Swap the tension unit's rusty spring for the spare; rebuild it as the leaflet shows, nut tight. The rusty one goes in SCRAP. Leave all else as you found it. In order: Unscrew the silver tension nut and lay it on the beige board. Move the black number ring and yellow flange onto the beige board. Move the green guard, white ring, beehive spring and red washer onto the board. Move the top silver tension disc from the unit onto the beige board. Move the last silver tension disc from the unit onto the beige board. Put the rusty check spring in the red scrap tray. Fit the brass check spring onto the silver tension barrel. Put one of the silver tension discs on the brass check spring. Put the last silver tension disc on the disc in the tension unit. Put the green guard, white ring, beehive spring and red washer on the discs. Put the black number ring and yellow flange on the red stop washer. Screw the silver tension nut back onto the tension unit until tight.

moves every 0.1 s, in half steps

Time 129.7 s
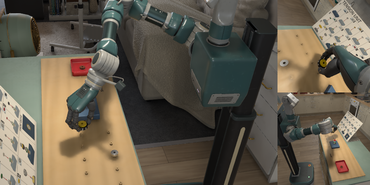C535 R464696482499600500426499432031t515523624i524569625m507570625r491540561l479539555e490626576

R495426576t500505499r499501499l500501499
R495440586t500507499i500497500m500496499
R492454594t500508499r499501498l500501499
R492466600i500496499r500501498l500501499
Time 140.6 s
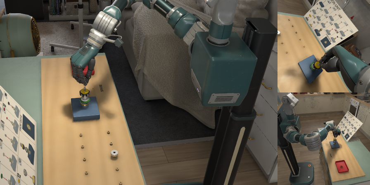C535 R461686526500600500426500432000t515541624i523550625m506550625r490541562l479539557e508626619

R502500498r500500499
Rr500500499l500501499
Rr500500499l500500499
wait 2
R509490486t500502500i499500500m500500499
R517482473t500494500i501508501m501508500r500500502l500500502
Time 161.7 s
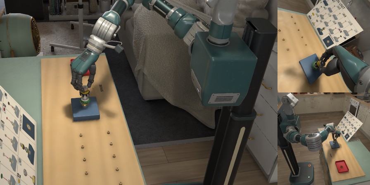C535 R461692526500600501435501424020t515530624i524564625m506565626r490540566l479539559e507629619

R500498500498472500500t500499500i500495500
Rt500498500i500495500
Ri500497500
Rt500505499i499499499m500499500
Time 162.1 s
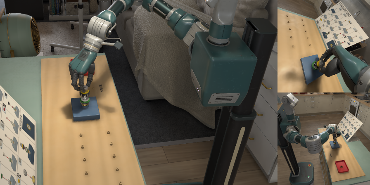C535 R461691526500600500444500417022t515527624i524562626m506566625r490540566l479539559e507631620

Rt500508499i499498499m500497500r500500497l500501498
R504500498500516500500l501500497
R504500498500544500500i499496499m500498499r500500497
R502500496500566500500t501506499i499495499m500497499r500500497l501500497
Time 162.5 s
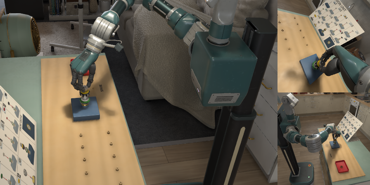C535 R461692526500600500428500430018t515531624i524563625m506565625r490540563l479539557e507629620

R502500498502578500500t501508498i499494498m500495498r500500497
R502500498502590500500l500500498
R502500498500600500500t501510497i499494498m500494498r500500497l500500498
R502500498500608500500t501511497i499493498l500500498
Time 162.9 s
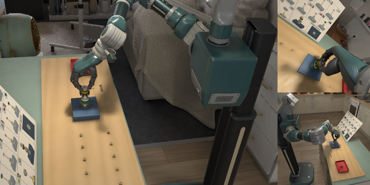C535 R461692525500600500400500490017t515531624i524562625m507564625r490540559l479539554e502623609

R500500498502616500500t501512496r500501497l500501498e462470394
R500500498502620500500m499493497
R502500500502622500500l500501499e470488391
R502500500502622500500t502513496r499501499l500501499
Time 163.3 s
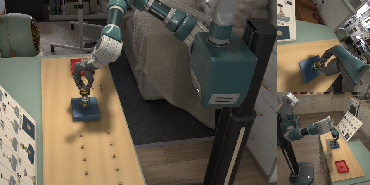C535 R461692525500600499429501571016t515531624i524561625m506563624r491541557l479540552e495618587

R502500500502620500500e483498407
R504500500502620500500e495488412
R504500500502620500500m500495498r500502499l500501499
R504500500502620500500e488524454
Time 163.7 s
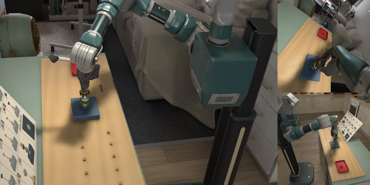C535 R461692526500600500510500599016t516531624i524561625m506563624r490542556l478541551e493618570

R502500500500620500500
R504500500500620500500
R504500500500620500500
R504500500500620500500
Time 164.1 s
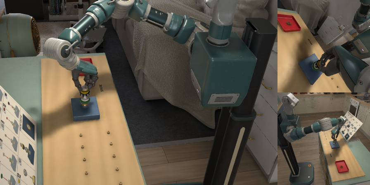C535 R460692526500600500584500555016t515531624i524561625m506563624r490543556l478542551e490624568

R504500498500620500500
R504500498500620500500
R504500498500620500500
R504500498500620502500
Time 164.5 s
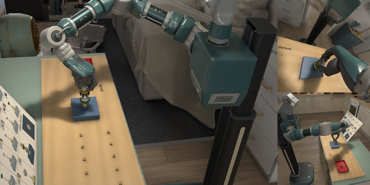C535 R461692526500600501595500470016t515531624i524561625m506563624r490543556l478542551e491626582

R504500498500614502500t501510498i499495499m500496499
R504498498500580500500t500504499i500498499m500498499
R502498498498538500500t500499500i500501500m500501500
Rt501499500i500502500m500501500
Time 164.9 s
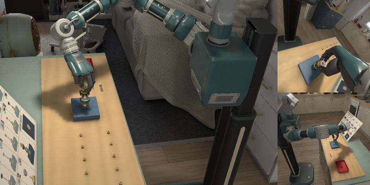C535 R461692526500600500570500429019t515529624i524562625m506564625r490543556l478542551e495624596

R502500498500502500500t501499500i500503500m500502500
Rt500498500i500502500m500502500
Rt500495500i500506500m500505500r500500501l500500501
Rt500495500i500506500r500498504l500499504
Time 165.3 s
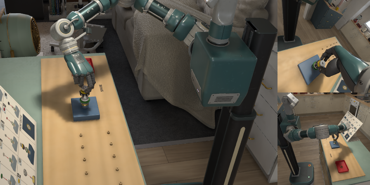C535 R461692526500600500570500429026t515526624i524566625m506568625r490543556l478542551e495624596

Rr500499503l500499503
R502498498500494502500r500498506l501498505
R502498498500454502500l500500503
R502500498500408500500i500501500r500500504l500500503
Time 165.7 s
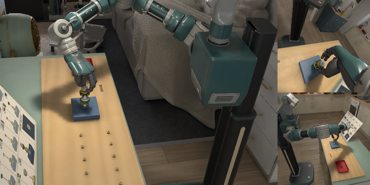C535 R461692526499600500584501446031t515524624i524570625m506570625r490541563l478540556e494624593

R500502496500384500500r500500502l500500502
R500500496500378500500r500500502e478514405
R504498498502378500500r500500502
R504498498502378500500r500500502l501500501
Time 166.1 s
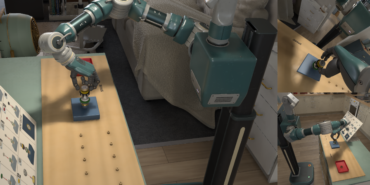C535 R461692526499600499595501531032t515523624i524571625m506570625r490541565l478540558e489628575

R504498498502378500500
R502500498502378500500r500499501e505480464
R502498498502376500500l500499501
R504498498502376500500
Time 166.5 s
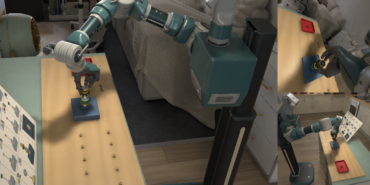C535 R461692526500600500535500594032t515523624i524571625m506570625r490540566l479539559e490624569

R504498498500378500500e515468521
R502498498500380502500e525448527
R502498498500380502500e528450541
R504498498502378500500e519478569
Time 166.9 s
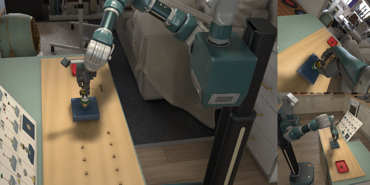C535 R461692525500600500449500586032t515523624i524571625m506570625r490540566l478539559e495614575

R504500500502378500500
R502498500500380500500
R504498498498380500500
R504498498498380500500e536526615
